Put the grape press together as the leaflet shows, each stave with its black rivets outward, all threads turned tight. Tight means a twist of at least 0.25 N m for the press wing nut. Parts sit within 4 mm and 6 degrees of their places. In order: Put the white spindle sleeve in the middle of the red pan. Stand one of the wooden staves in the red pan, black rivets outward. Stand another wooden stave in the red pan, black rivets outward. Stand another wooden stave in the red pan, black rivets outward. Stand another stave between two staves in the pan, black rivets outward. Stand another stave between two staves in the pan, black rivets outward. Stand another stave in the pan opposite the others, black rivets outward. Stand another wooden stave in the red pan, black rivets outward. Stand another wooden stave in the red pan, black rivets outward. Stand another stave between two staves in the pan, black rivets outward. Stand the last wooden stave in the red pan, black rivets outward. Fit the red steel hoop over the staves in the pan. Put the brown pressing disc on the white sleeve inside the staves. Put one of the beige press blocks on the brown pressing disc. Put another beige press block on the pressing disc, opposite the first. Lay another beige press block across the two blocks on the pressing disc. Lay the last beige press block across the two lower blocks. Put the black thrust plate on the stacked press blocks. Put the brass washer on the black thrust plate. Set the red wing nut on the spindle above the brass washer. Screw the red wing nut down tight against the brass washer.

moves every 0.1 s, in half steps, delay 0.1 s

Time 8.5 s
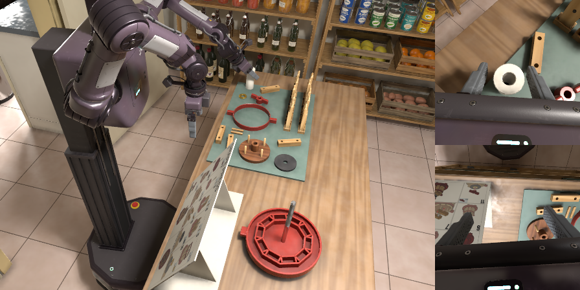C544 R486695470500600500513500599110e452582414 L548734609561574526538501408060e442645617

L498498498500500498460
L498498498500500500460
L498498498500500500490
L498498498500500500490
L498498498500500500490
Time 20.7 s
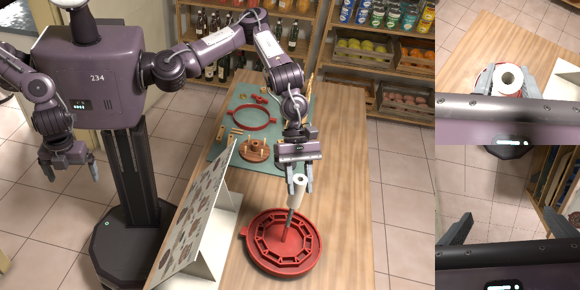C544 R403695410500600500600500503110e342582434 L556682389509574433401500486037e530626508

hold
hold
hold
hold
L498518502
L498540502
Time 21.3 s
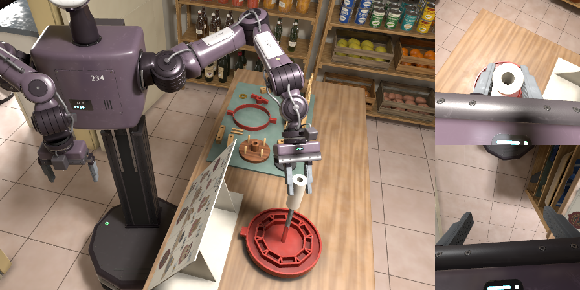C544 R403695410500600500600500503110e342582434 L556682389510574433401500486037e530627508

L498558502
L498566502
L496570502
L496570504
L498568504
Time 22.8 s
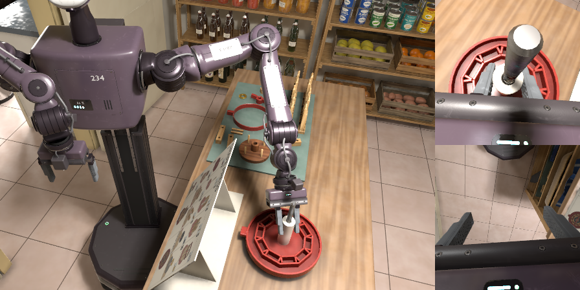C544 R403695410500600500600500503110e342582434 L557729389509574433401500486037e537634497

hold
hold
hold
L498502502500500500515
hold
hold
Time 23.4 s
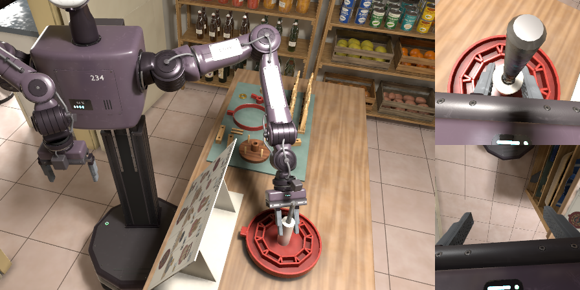C544 R403695410500600500600500503110e342582434 L556729389510574433401500486037e537634496

hold
hold
hold
L495486511
L495472525
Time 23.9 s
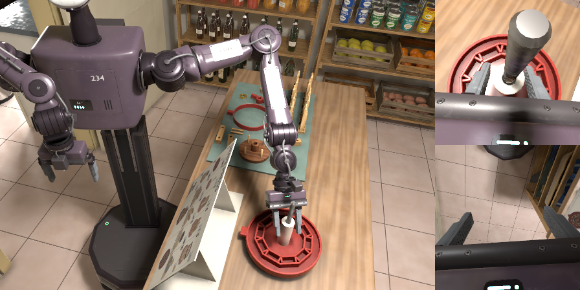C544 R403695410500600500600500503110e342582434 L556730389510574433401500486052e537634496

L494460537
L492456539
L498456538502496500500e478482541
L510458537504486502500
L524462540506474501500
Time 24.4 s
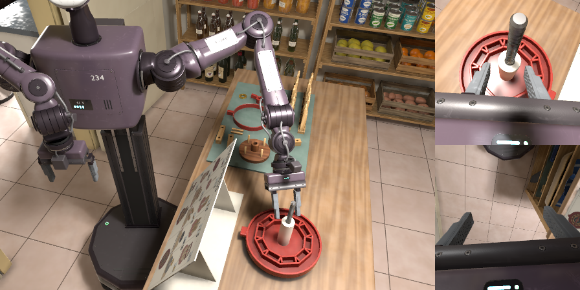C544 R403695410500600500600500503110e342582434 L556719398512574434401500483052e532628506

L535472547508468501500
L542480550508466503481
L542484554509464505500
L540486556511462505500
L538488558509464505500e491494509
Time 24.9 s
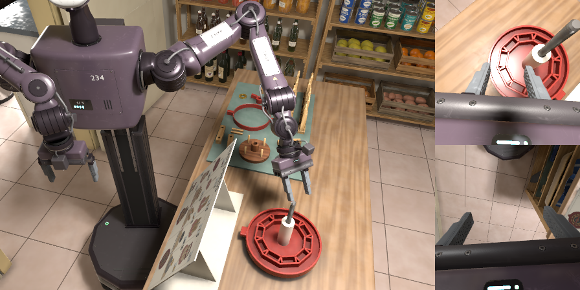C544 R403695410500600500600500503110e342582434 L567713412528580447412500453048e527623513

L537490560509464505500e491496511
L535490561509464505500
L533492561507464505500
L533492561507464505500
L531492563507464507500
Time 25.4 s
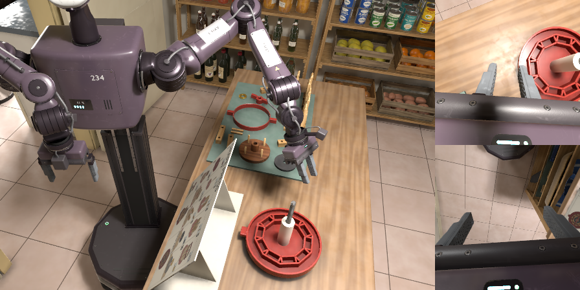C544 R403695410500600500600500503110e342582434 L577711428539585465433500425033e523621516

L527494563507464507500
L525494564505464508500e498498500
L525494566505464510500e498500502
L523494566505464510500e500498500
L523494564503464508500
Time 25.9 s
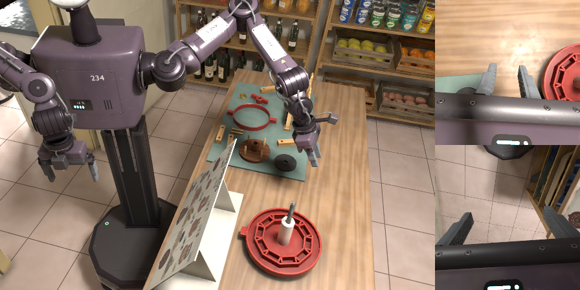C544 R403695410500600500600500503110e342582434 L585709446541590484463500407033e522619517

L521496564503464508500
L517496567503464510500
L515494567501464510500
L515496567501464510500
L513496567501464510500
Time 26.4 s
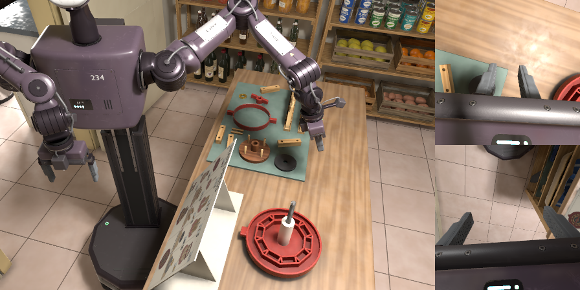C544 R403695410500600500600500503110e342582434 L591709463535594499497500400033e521618517

L511496567499464510500e500506502
L511496567499464508500e500508504
L509498567497464508500
L507498566497464508500
L507498566497464508500
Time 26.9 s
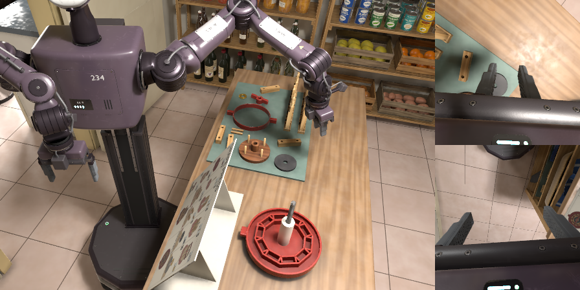C544 R403695410500600500600500503110e342582434 L594708482525596508532499405033e520618518

L507498566497464508500
L503500566495464509500
L501500564495464509500
L501500566495464509500
L500500558495468507500e505500493
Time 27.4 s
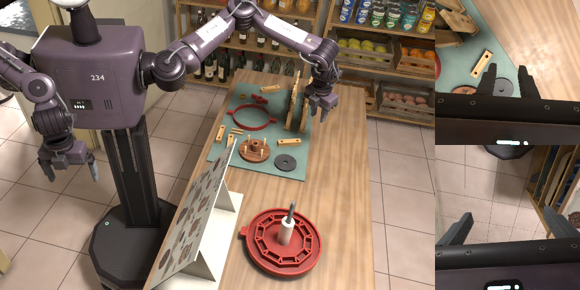C544 R403695410500600500600500503110e342582434 L596709499513599510563500422033e520619519

L499500544496476504500e501494494
L498500534496482502500
L497500532496482502500
L496500535496482502500
L497500532496482502500
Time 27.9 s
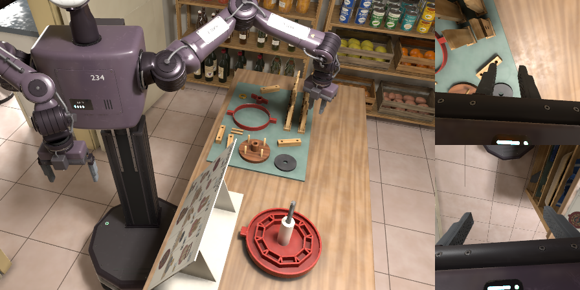C544 R403695410500600500600500503110e342582434 L596709511507599508579500439033e520620519

L498502534496482502500
L495502533496482502500
L495502533496482502500
L493504531496482502500e505500493
L493504531494482503500e505498493
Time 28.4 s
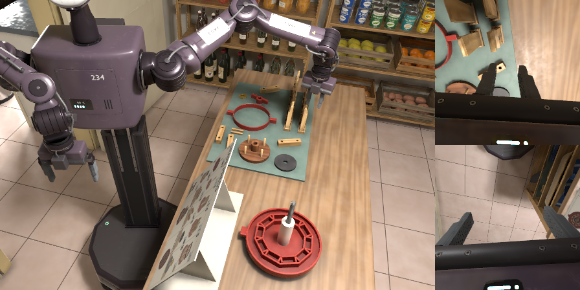C544 R403695410500600500600500503110e342582434 L596710519503600506588500453033e521622520

L495504533494482503500
L494512535494480503500
L492522537494474503500
L493520529496478500500
L496508515498490500500
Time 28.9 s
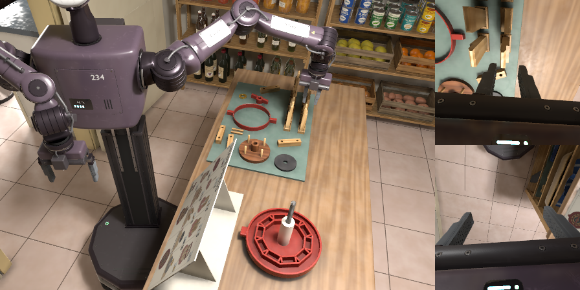C544 R403695410500600500600500503110e342582434 L595714528500600501596500472033e522624520

hold
hold
hold
hold
L496516502
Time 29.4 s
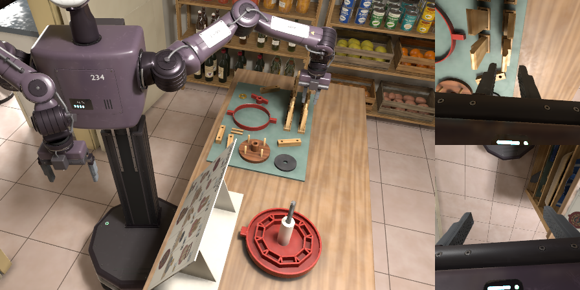C544 R403695410500600500600500503110e342582434 L594715529500600500597500474033e522625520

L492534503
L494542503
L498542502
L498542502
L498540500
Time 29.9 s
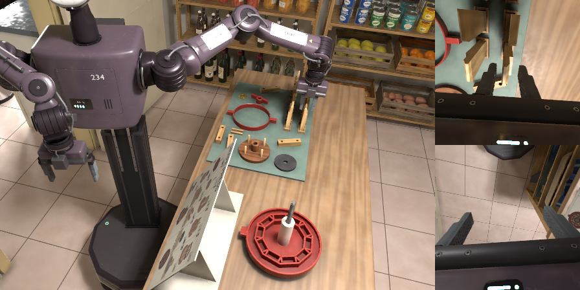C544 R403695410500600500600500503110e342582434 L594725529500600500597500474033e523630521

L496532500
L498522502
L496510502
hold
L498498500
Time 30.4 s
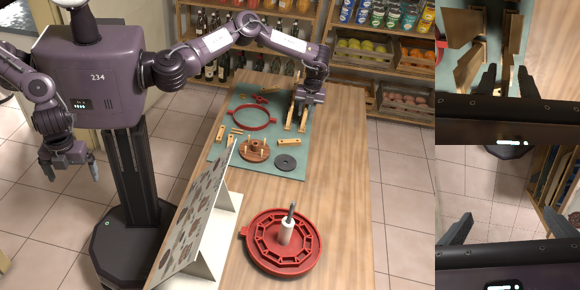C544 R403695410500600500600500503110e342582434 L594732529500600500597500474033e524634521

L498498500500498500467
hold
hold
hold
hold
hold
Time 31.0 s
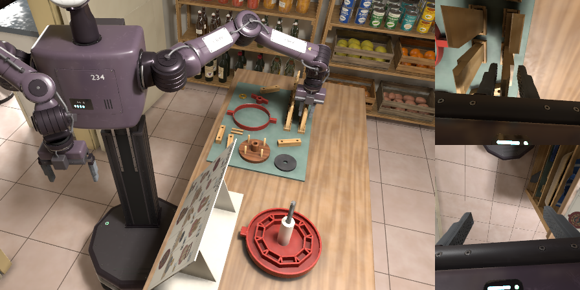C544 R403695410500600500600500503110e342582434 L594732529500600500597500475023e524634521

hold
hold
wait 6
L498478500
L496456498
L492448485
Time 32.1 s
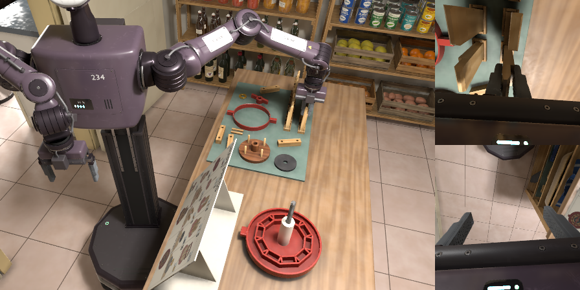C544 R403695410500600500600500503110e342582434 L594729529500600500597500475015e523633521

L490448465
L487450439
L487454419
L486460409e495468488
L484464405e500470484
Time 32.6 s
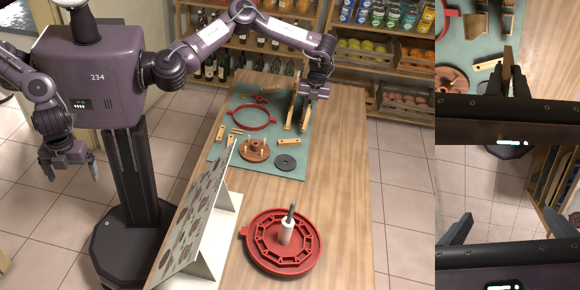C544 R403695410500600500600500503110e342582434 L591714511500600501597500475015e520623521

L482466403e504472479
L484466403e507472473
L484468403e511478471
L484470405498500500500e512476466
L484472405e514478462
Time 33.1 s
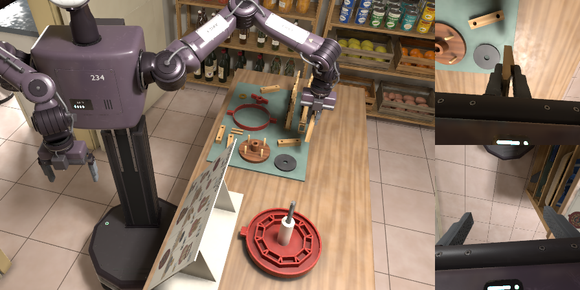C544 R403695410500600500600500503110e342582434 L588706486500600501597500475015e521617516

L482472403e515476454
L484472403e517480452
L484472403e517480448
L484474403e518484444
L482476403e516482440
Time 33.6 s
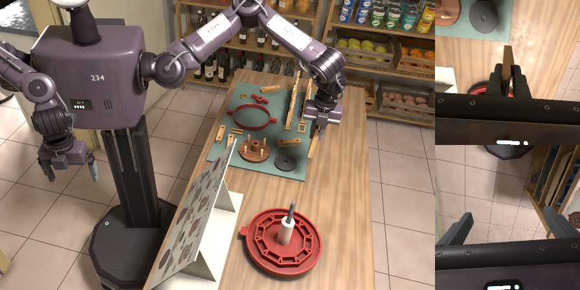C544 R403695410500600500600500503110e342582434 L584699459500600500597500475015e525610504

L484474403e515488438
L484474403e511486432
L483476401e510492428
L482478403e508492425
L484480403e504490421
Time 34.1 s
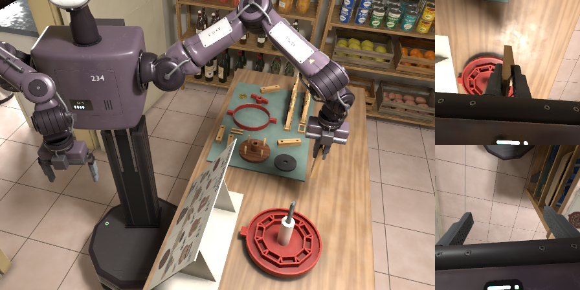C544 R403695410500600500600500503110e342582434 L580693430500600500597500475015e528606486

L483480401e501494417
L483482401
L484484403
L484488407
L483494413
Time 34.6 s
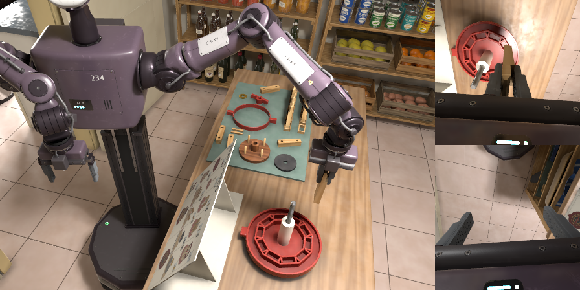C544 R403695410500600500600500503110e342582434 L576688402500600500597500475015e528604463

L485506433
L489514457
L496510482
hold
hold
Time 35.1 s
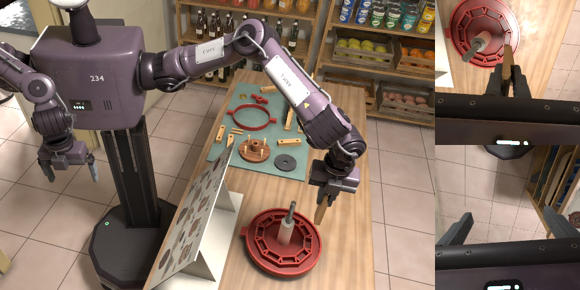C544 R403695410500600500600500503110e342582434 L574691388500600500597500475015e525607449

L496496504
hold
hold
L498520502500502500500
L498546504
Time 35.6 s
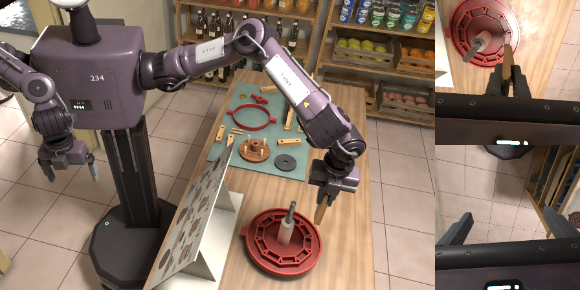C544 R403695410500600500600500503110e342582434 L574691388500600500597500475015e525607449

L498566504
L498574502
L498576502
L496572502
L496558502
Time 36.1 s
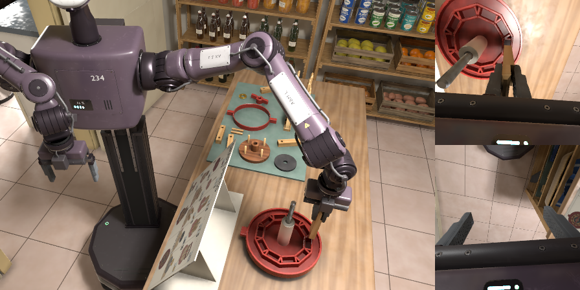C544 R403695410500600500600500503110e342582434 L574711389500600500597500474015e530615448

L496540502
L496526504
L496520504
L498514502
L498512502
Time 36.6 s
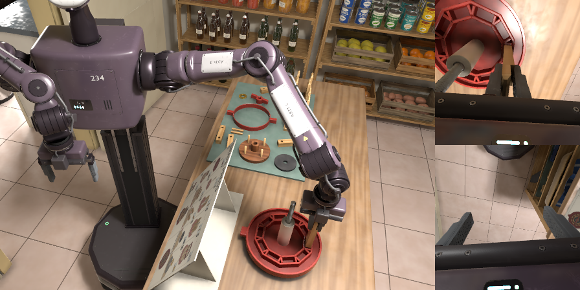C544 R403695410500600500600500503110e342582434 L574721389500600500597500474015e532621447

L498516502
L498520504
L496518504
L496512502
L498504502
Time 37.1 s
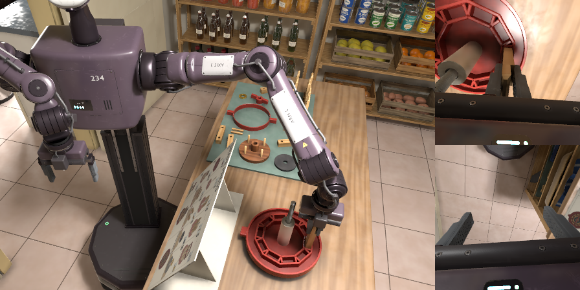C544 R403695410500600500600500503110e342582434 L574727389500600500597500474015e532623447

hold
hold
hold
L498502504500500500514
hold
hold
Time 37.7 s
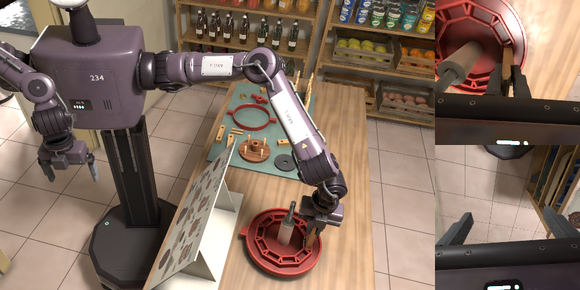C544 R403695410500600500600500503110e342582434 L574727389500600500597500474015e532624446

hold
hold
hold
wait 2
L496484502
L496464504
